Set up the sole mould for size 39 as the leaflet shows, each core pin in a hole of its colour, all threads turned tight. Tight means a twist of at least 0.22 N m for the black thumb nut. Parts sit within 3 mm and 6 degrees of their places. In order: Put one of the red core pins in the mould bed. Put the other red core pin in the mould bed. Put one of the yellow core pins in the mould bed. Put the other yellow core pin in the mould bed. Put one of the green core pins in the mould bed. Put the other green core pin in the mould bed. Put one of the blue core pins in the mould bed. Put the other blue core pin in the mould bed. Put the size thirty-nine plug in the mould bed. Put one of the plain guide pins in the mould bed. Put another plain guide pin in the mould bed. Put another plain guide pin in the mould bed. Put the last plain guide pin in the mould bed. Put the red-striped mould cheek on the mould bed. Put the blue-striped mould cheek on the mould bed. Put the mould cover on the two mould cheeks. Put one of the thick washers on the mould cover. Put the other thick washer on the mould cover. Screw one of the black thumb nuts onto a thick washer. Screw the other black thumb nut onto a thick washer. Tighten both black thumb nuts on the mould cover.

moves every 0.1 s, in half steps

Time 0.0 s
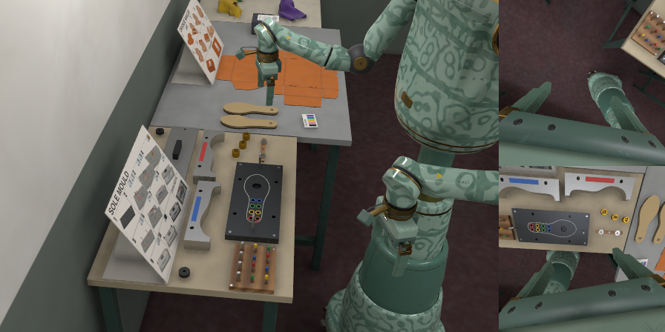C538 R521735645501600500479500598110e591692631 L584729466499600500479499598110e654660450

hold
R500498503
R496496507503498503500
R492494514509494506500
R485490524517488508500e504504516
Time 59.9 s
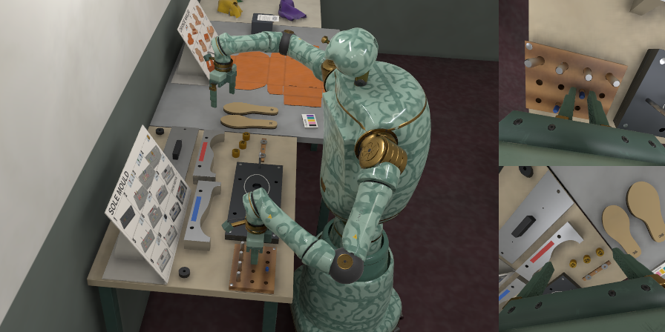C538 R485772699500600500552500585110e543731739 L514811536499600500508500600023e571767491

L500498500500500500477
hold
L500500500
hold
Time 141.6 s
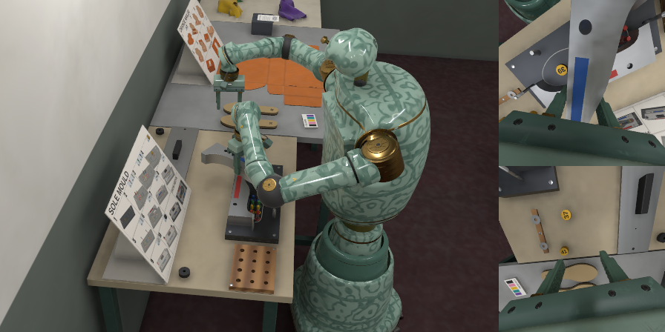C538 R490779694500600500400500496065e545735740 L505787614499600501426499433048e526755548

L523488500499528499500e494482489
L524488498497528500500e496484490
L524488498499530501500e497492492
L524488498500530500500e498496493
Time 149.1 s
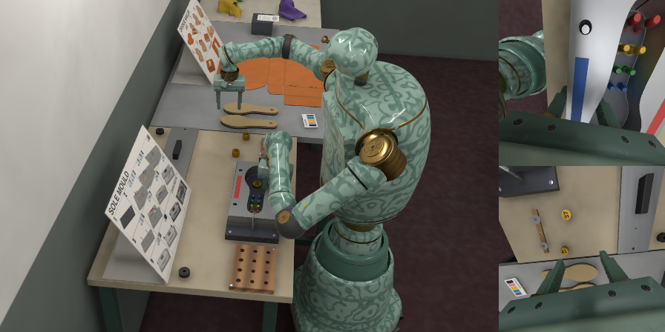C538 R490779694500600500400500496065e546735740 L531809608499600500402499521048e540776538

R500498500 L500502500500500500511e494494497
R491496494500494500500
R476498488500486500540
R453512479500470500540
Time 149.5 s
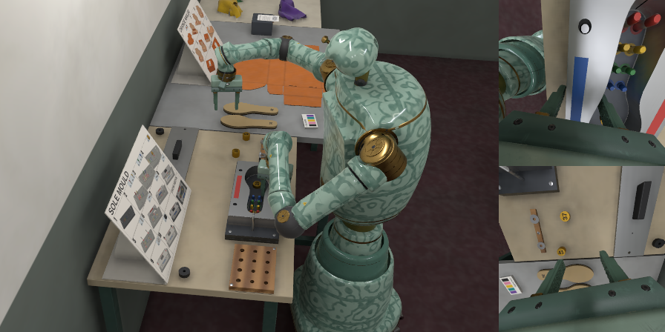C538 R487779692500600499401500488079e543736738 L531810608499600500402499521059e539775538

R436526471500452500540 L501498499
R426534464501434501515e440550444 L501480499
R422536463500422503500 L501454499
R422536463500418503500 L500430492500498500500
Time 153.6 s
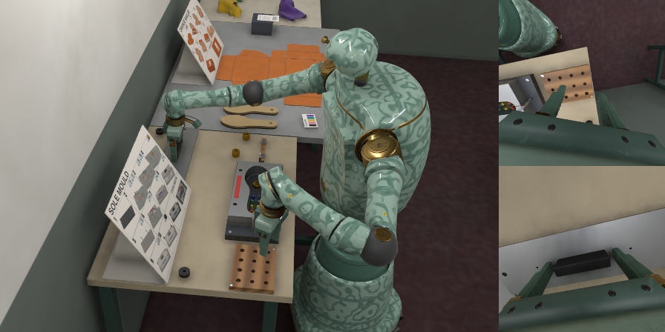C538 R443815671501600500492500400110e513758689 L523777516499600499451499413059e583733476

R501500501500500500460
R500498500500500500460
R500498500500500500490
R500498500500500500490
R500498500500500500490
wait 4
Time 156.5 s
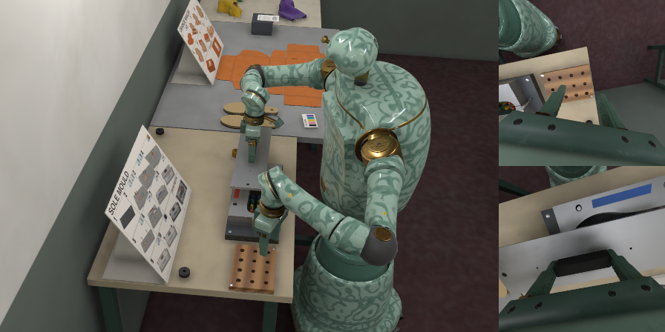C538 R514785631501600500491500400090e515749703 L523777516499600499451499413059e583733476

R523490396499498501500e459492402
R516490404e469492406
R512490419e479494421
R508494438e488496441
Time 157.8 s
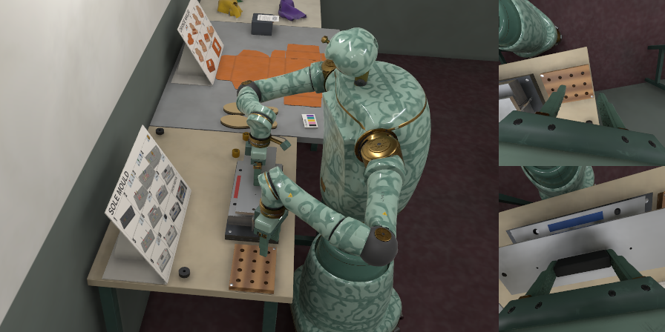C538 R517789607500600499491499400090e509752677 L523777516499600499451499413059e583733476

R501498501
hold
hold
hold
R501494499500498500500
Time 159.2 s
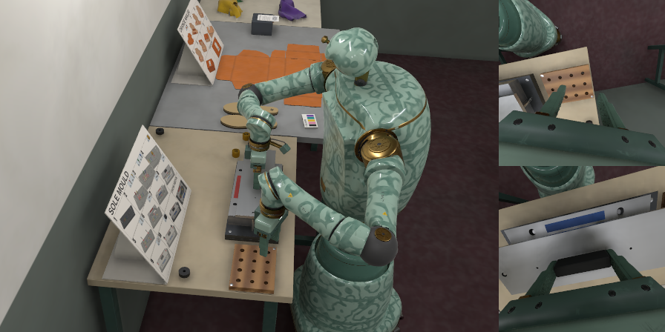C538 R517793607500600499492499400090e510755677 L523777516499600499451499413059e583733476

R503516500
R503516500
R501512501
R501506501
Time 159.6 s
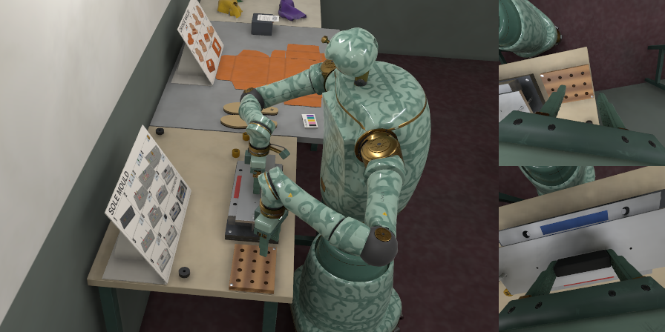C538 R517797607500600499492499400090e512759677 L523777516499600499451499413059e583733476

R501502501
R503500500
R501496499
hold
hold
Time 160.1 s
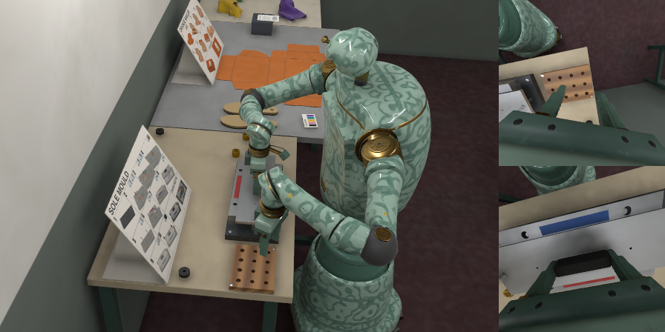C538 R517798607500600499492499400090e512760677 L523777516499600499451499413059e583733476

R500502500500500500514 L498492490501496501500
L495484479501490501500
L490486459500480500500
R501496501 L484494442500468500500
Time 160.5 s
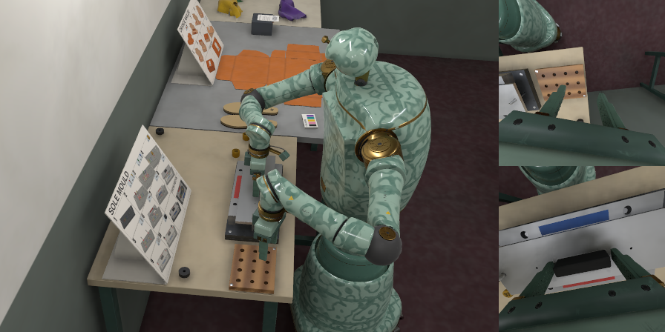C538 R517798607500600499492499400104e513760677 L521775509498600500462499408059e584732475

R501476501 L481496431500456500500
R501454504 L479496424500450500500
R500440517 L482498432500458500500
R500434534500500500460 L487500445499470501500
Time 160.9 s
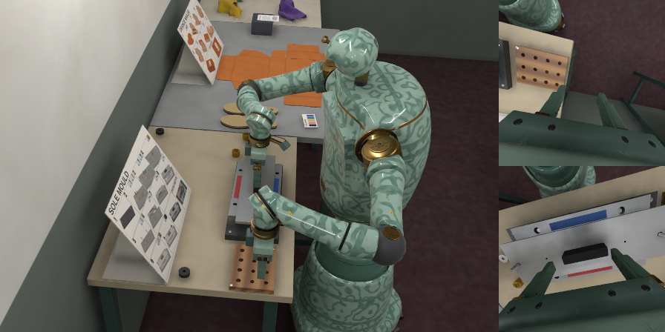C538 R517788609500600499492499400104e509752679 L517775494499600500494500400059e587731475

R499452561500500500460 L490506465499482501500
R498476582500500500460e512484579 L494512483499492501500
R496492599501500499483e525502594 L500510494
R496500608e538504604
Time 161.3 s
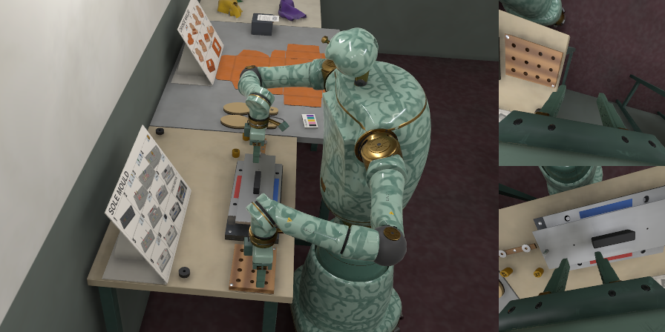C538 R516783628500600499492499400048e511747695 L516777490498600500500500400059e587732475

R497504609e549504607
R499506610e562506605 L500498500
R497514612
R496520608
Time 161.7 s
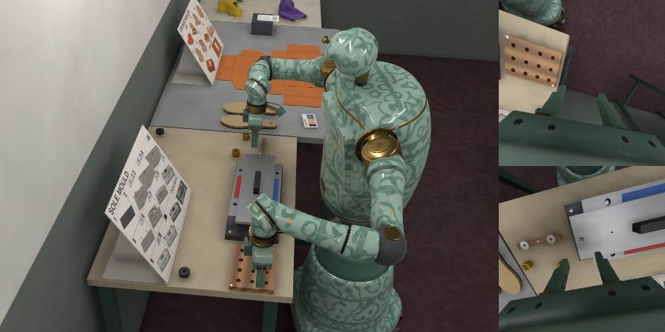C538 R515785652500600499492499400048e524748719 L515777490498600500500500400059e587732475

R498532593
R498546576
R499566552
R499578530
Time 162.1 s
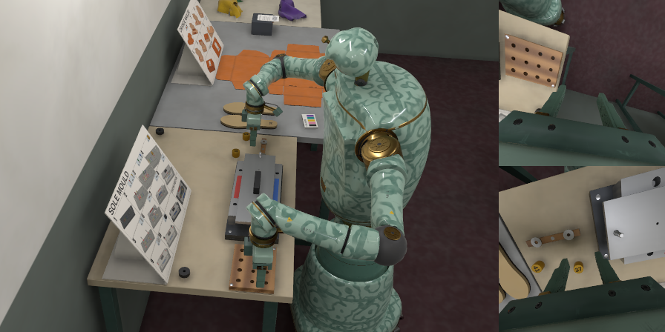C538 R514797666501600499492499400048e540752732 L516777490498600500500500400059e587732475

R500568511e530540501
R501548504e518532496
R501524501
R500508500
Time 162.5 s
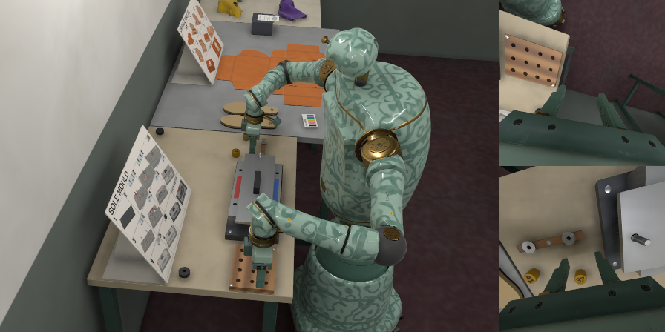C538 R514806667500600500492500400048e545759732 L515777490498600500500500400059e587732475

hold
hold
B499500500
B491497500
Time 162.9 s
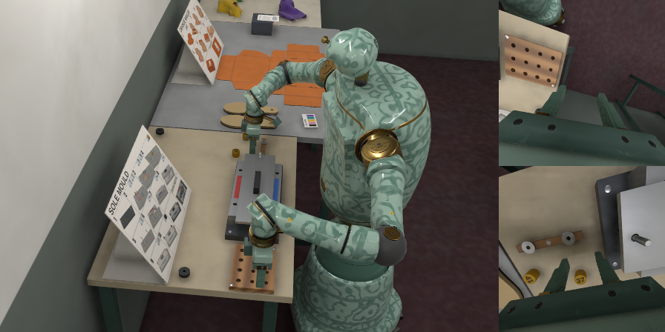C538 R514807667500600500492500400048e545759732 L516777490498600500500500400059e587732475

B480494500
B473492501
B477493501
L500500500 B489497500
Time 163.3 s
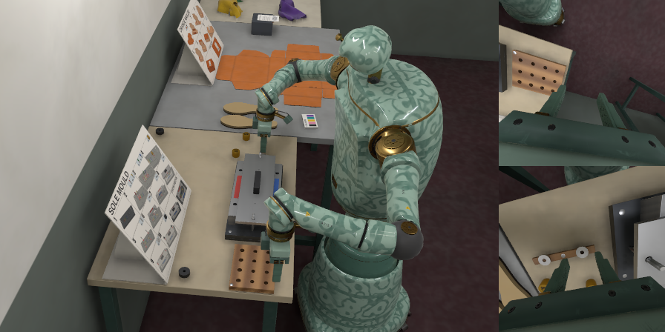C538 R525806672500600500492499400048e554759736 L527776495498600499500499400059e597732479

hold
hold
hold
hold
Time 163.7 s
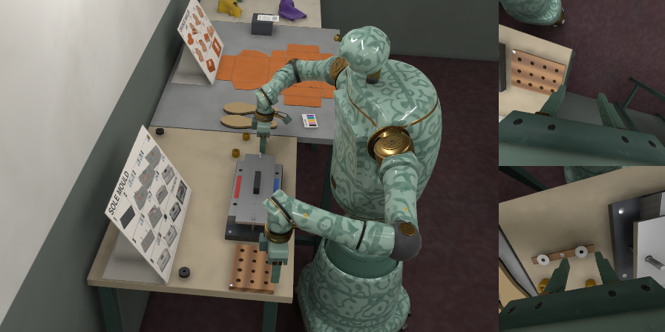C538 R523806671500600500492500400048e555759736 L525777494498600500500500400059e597732479

hold
hold
hold
hold
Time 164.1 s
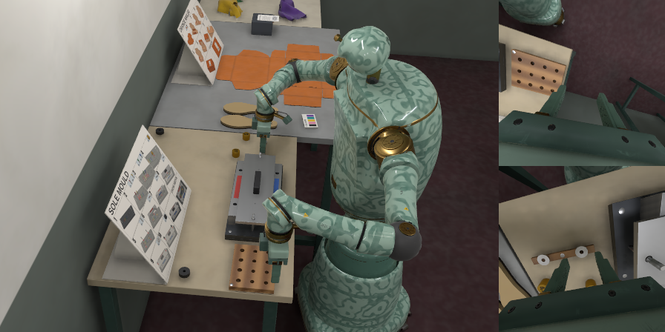C538 R523806671500600500492500400048e555759736 L525777494498600500500500400059e597732479

R501500501
R500506500
R500518500
R501528501
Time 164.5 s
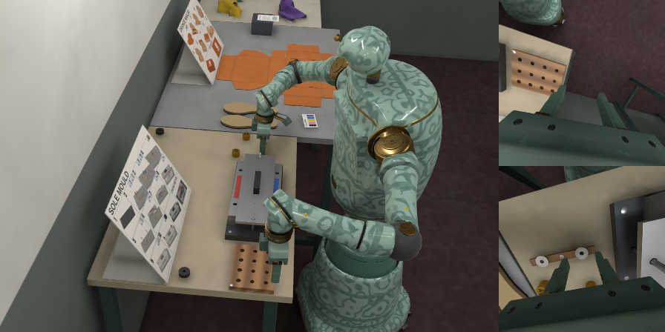C538 R523809672500600500492500400048e555760736 L525777494498600500500500400059e597732479

R501520501
hold
hold
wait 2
R500512500
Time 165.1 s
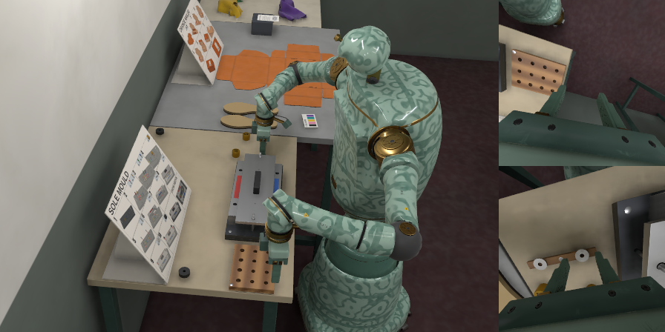C538 R523811672500600500492500400048e556761736 L525777494498600500500500400059e597732479

R500524500
R501526499
R503520500501500499500
R501510501
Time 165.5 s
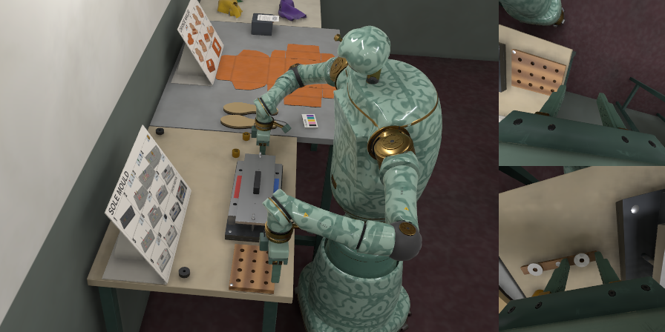C538 R523816671501600500492500400048e557764735 L525777494498600500500500400059e597732479

hold
R500502500500500500460
R500502500500500500460
R501502501500500500463
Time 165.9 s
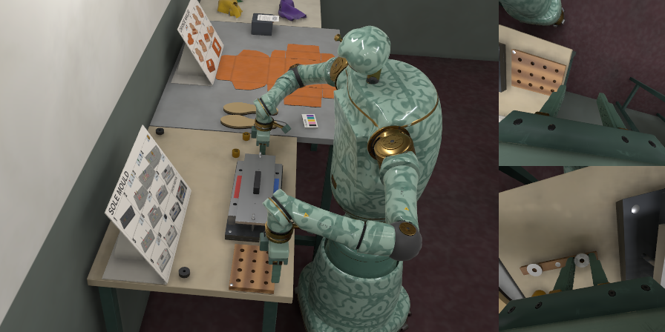C538 R523816671501600500492500400027e557764735 L525777494498600500500500400059e597732479

hold
hold
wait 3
R501480499
R500456492
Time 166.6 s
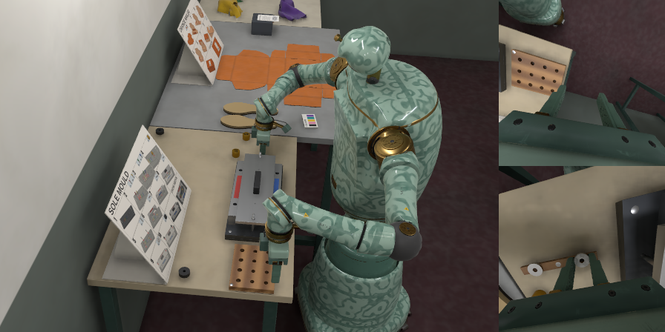C538 R524815671501600500492500400027e557763735 L525777494498600500500500400059e597732479

R495432473
R494418455
R495416442
R493420432
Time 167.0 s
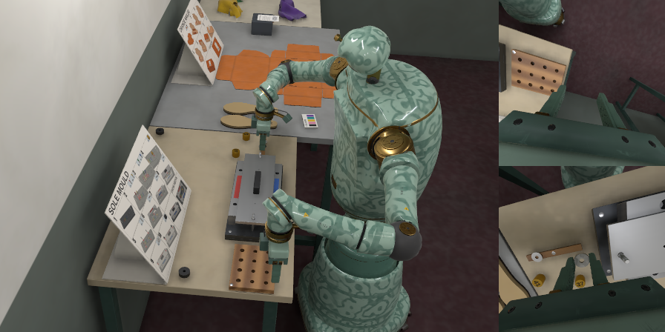C538 R522798662500600500492500400027e544757730 L525777494498600500500500400059e597732479

R492440419
R490460407
R489478400e432492406
R490490395e445502399
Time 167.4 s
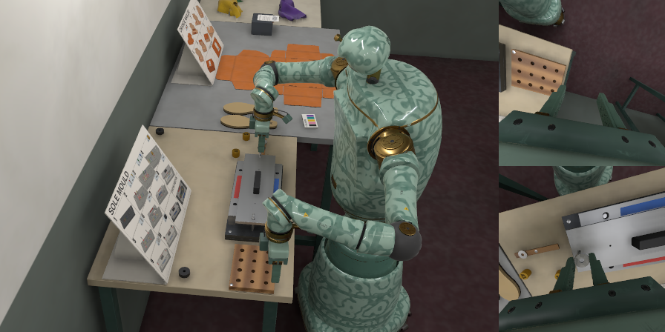C538 R520788642501600501492501400027e527751712 L525777494498600499500499400059e597732479

R489496394e455502397
R489498394e465500399
R489498394e473500399
R490496393e482500396
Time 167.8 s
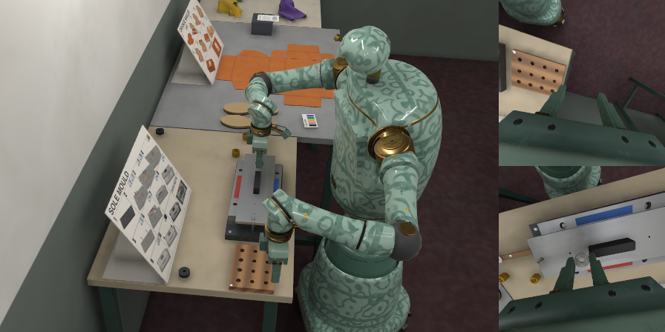C538 R518788619501600501492501400027e519750688 L525777494498600499500499400059e597732479

R490496393e490500395
R489496394e497500397
R489496394e506500397
R489498394e516500395
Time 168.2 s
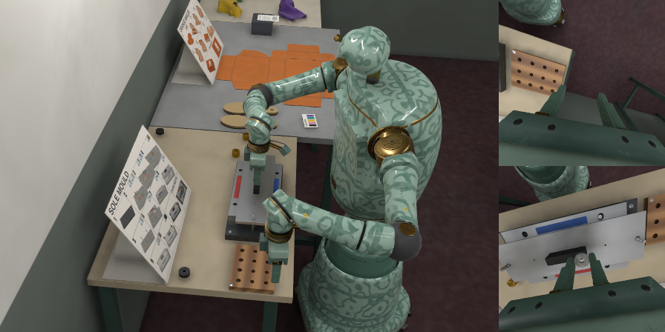C538 R516787595501600501492501400027e518749665 L525777494498600499500499400059e597732479

R489496394e524498395
R489498397497500503500e531498396
R490502410e536498409
R491506427
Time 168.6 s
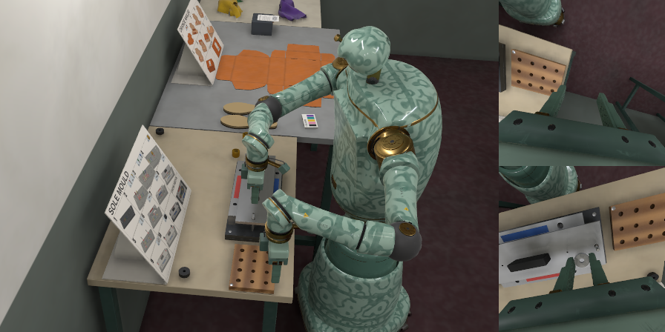C538 R514786573501600501493501400027e525747642 L525777494498600500500500400059e597732479

R495518456
R498526482
R497520494
hold
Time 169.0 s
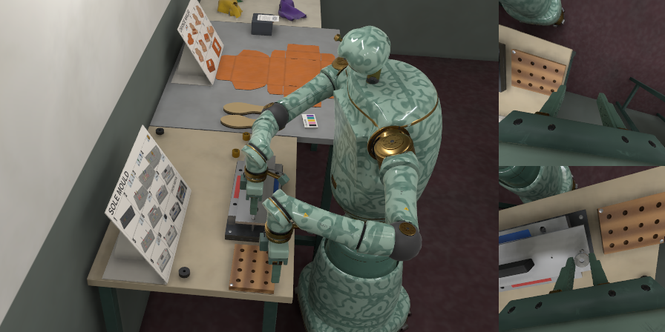C538 R514790566500600500492500400027e529749636 L525777494498600500500500400059e597732479

hold
hold
R501510501
R501520501
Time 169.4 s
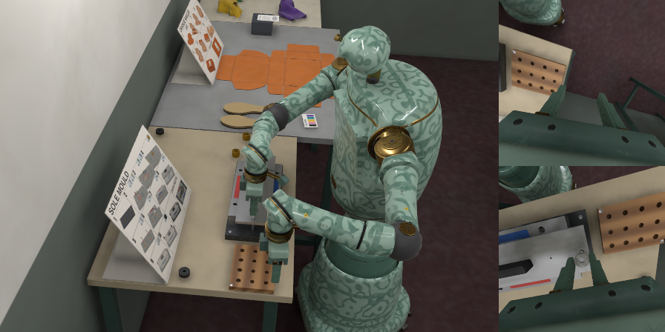C538 R514792566500600500492500400027e530750636 L525777494498600500500500400059e597732479

R501518501
R500510500
R500506500
R501504501
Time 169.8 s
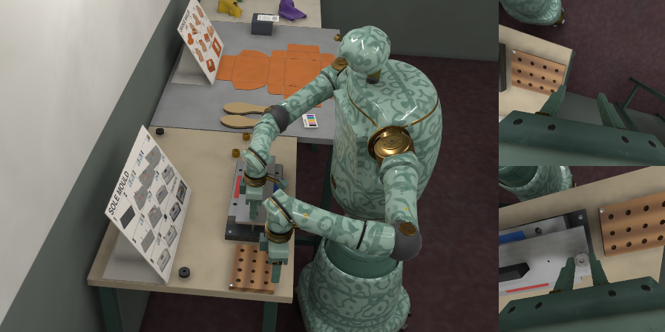C538 R514795566500600500492500400027e530752636 L525777494498600500500500400059e597732479

R501502501
hold
hold
R500510500
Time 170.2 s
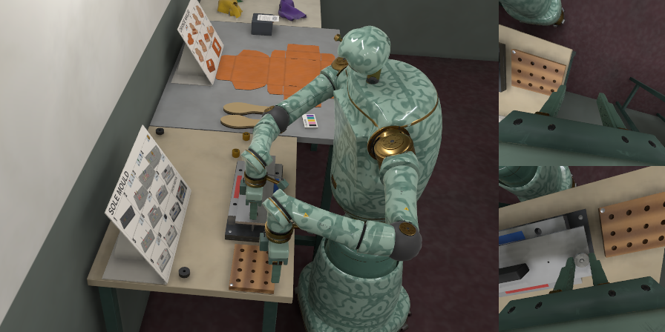C538 R514795566500600500492500400027e530752636 L525777494498600500500500400059e597732479

R500518500
R501520501
R501518501
R501510501
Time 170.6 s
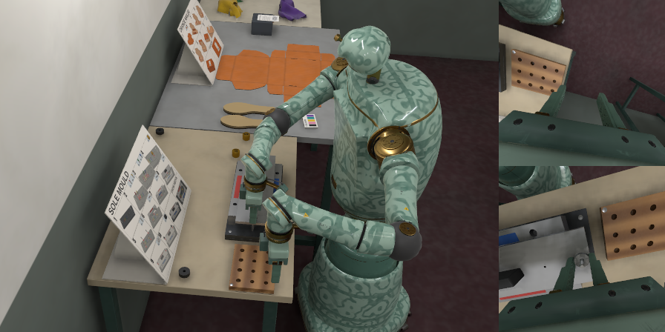C538 R514800566501600500492500400027e531754636 L525777494498600500500500400059e597732479

hold
hold
R500502500500500500514
hold
hold
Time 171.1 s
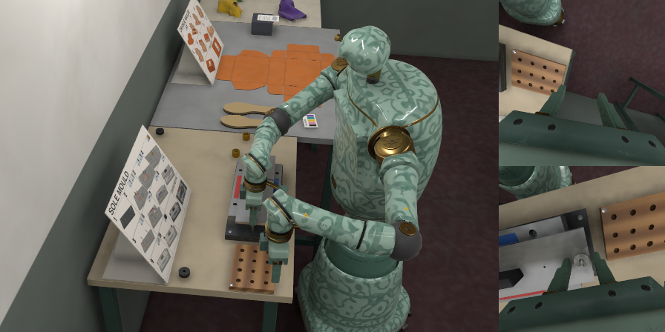C538 R514800566501600500492500400041e531754636 L525777494498600500500500400059e597732479

hold
R501490501
R501468504
R502448516
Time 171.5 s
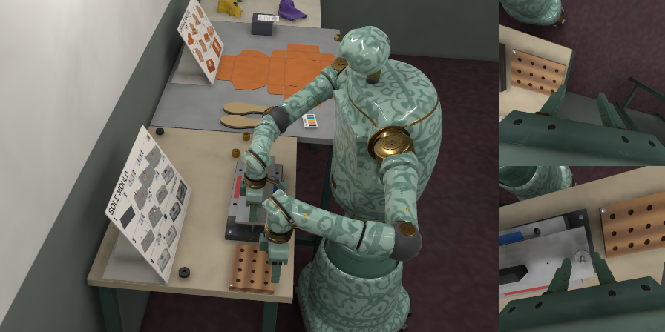C538 R514795567500600500492500400041e530753636 L525777494498600500500500400059e597732479

R505442532
R506452556501500499507
R508472581501500499500
R511486597
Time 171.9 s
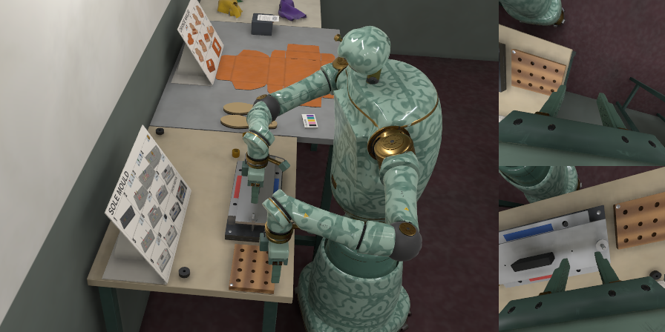C538 R515786581500600500492500400048e523749648 L525777494498600500500500400059e597732479

R513494605e473504602
R513496607e483506603
R513498607e487500605
R513498607e494496603
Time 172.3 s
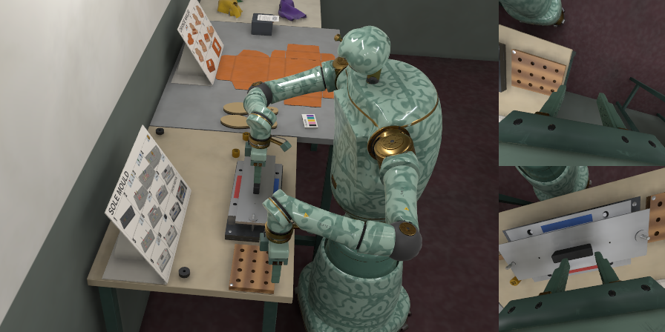C538 R517786604500600499492499400048e518750672 L525777494498600500500500400059e597732479

R513496607e504496605
R513496607e513496605
R514498609501502499500e520498606
R513502607e530500604
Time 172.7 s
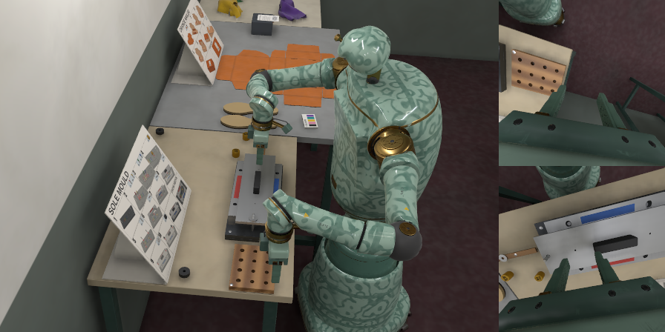C538 R519785628500600499491499400048e520750695 L525777494498600500500500400059e597732479

R511504609e539502603
R513504607e549502601
R513508607e559502600
R513512607e571504597
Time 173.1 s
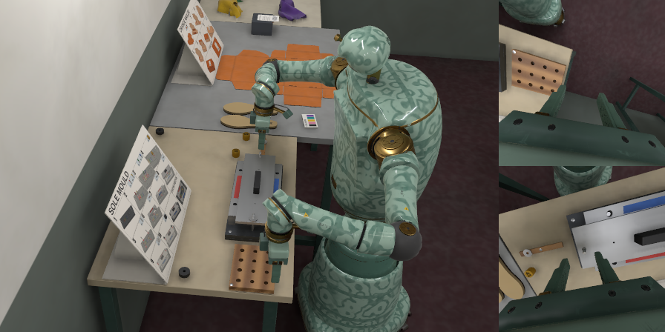C538 R521786651500600499491499400048e531750718 L525777494498600500500500400059e597732479

R513522605e580508590
R513532602501500499500e589510581
R511540597
R511546597
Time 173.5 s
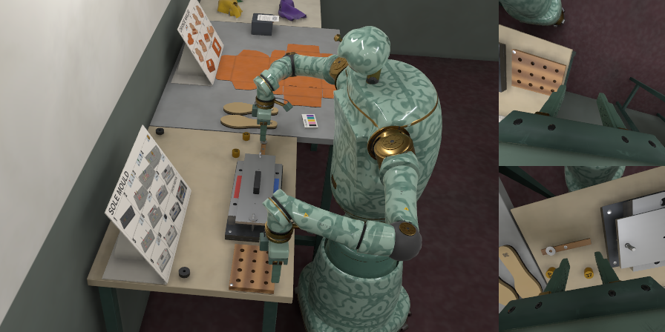C538 R523794673501600499491499400048e550752736 L525777494498600500500500400059e597732479

R511548595
R510550588
R508552578
R506550556
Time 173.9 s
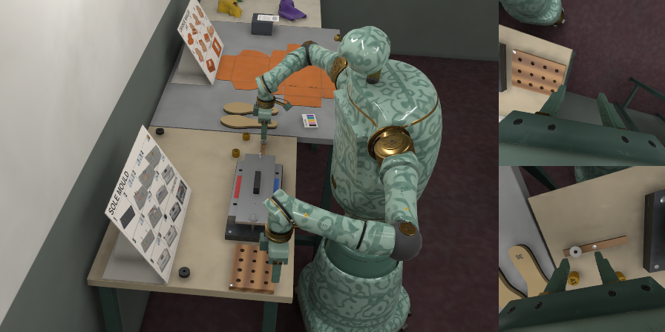C538 R525806692501600500491500400048e568745748 L525777494498600500500500400059e597732479

R503546528
R503532508
R501512501
R500502500
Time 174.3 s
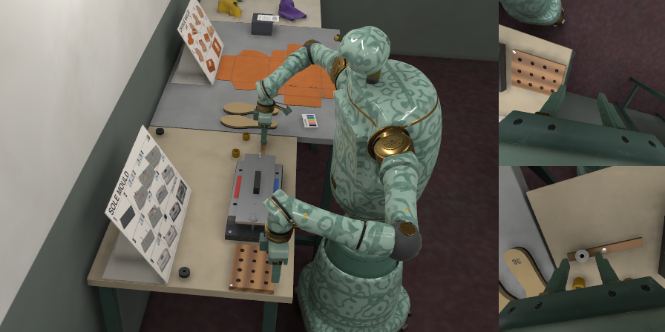C538 R525811694500600500491500400048e571744749 L525777494498600500500500400059e597732479

hold
hold
hold
R500512500
R500524500
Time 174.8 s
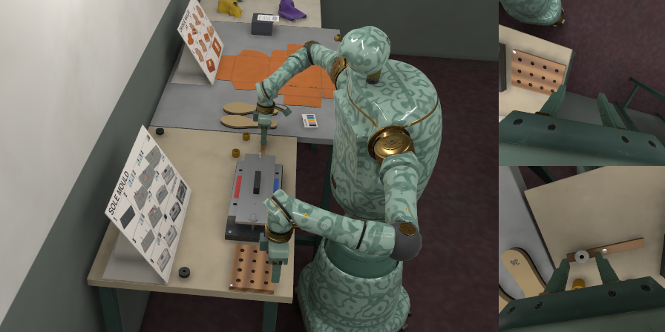C538 R525813694501600500491500400048e571745749 L525777494498600500500500400059e597732479

R501524499
R503518500
R501510501
hold
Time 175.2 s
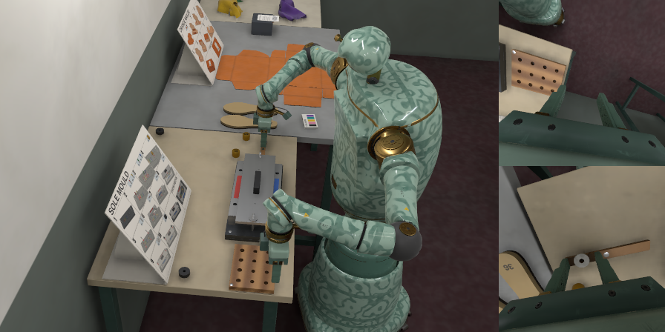C538 R525816694500600500491500400048e571747748 L525777494498600500500500400059e597732479

hold
R501504501500500500460
R501504501500500500460
R500504500500500500470
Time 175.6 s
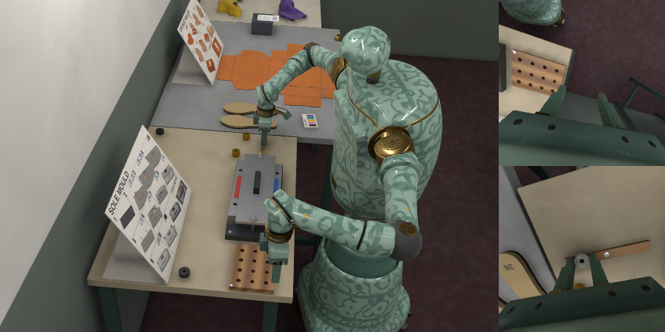C538 R525816694500600500491500400027e571747748 L525777494498600500500500400059e597732479

hold
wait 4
R500488494
R498472484
R495460462
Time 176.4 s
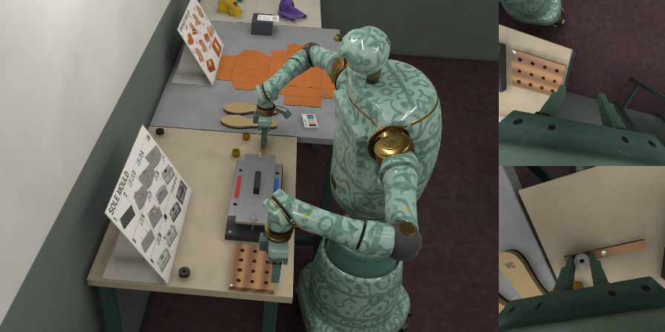C538 R525813692500600500491500400027e570747748 L525777494498600500500500400059e597732479

R494454441
R491452427
R489450417
R489450414
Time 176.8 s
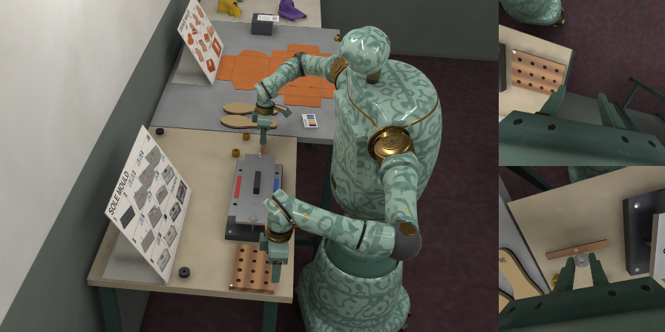C538 R523803677500600500491500400027e558755740 L525777494498600499500499400059e597732479

R490448412
R490450412
R490454415
R492464425
